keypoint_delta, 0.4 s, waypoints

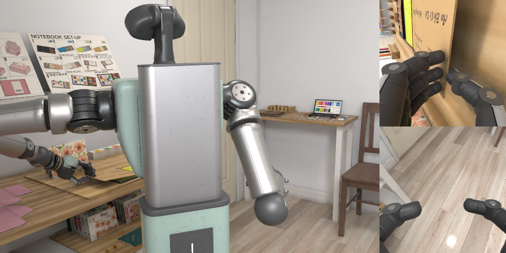R 307 572 1549, 11 53 84, 99 0 -13, 48, tips 0 -34 129, 23 103 129, 0 32 131, -23 100 131. L -424 456 1418, 53 53 66, -31 85 -43, 0, tips 0 10 145, 23 -6 146, 0 -7 146, -23 -6 146. Base. Camera 1300, -1 19 98, 100 3 0

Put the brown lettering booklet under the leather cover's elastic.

R501501501494499500503499498t500500501i500500499m500500500r500502498 L517492520484529480487533484t500484492i500507498m500506497r500508498 B500500500
